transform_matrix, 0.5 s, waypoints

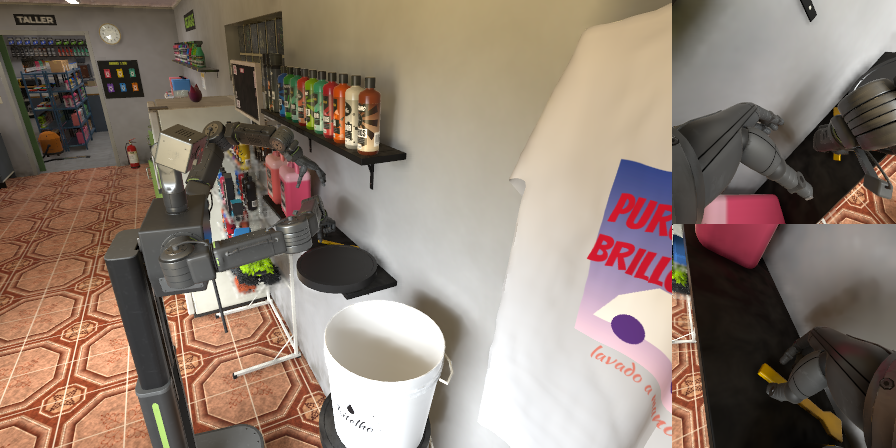R 546 189 23, 2 2 -100, 65 76 3, 19, tips 13 17 104, 13 61 105, 5 37 62, -8 34 56, -18 33 50. L 505 212 240, 0 0 -100, -100 0 0, 81, tips 13 10 103, 18 -89 104, 3 -89 105, -11 -90 102, -24 -88 86. Camera 239 -1158 714, 23 88 -42, 97 -26 0
right matrix: -0.763 0.646 0.016 0.546 0.646 0.763 0.024 0.189 0.003 0.029 -1.000 0.023; gripper: 0.019; thumb: 0.013 0.017 0.104; index: 0.013 0.061 0.105; middle: 0.005 0.037 0.062; ring: -0.008 0.034 0.056; little: -0.018 0.033 0.050
left matrix: 0.001 -1.000 -0.002 0.505 -1.000 -0.001 -0.001 0.212 0.001 0.002 -1.000 0.240; gripper: 0.081; thumb: 0.013 0.010 0.103; index: 0.018 -0.089 0.104; middle: 0.003 -0.089 0.105; ring: -0.011 -0.090 0.102; little: -0.024 -0.088 0.086

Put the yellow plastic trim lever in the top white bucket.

right matrix: -0.759 0.651 0.015 0.545 0.651 0.758 0.022 0.188 0.003 0.027 -1.000 0.010; thumb: 0.013 0.018 0.104; middle: 0.005 0.037 0.063; little: -0.017 0.033 0.050
left matrix: 0.001 -1.000 0.000 0.505 -1.000 -0.001 0.000 0.212 0.000 0.000 -1.000 0.240
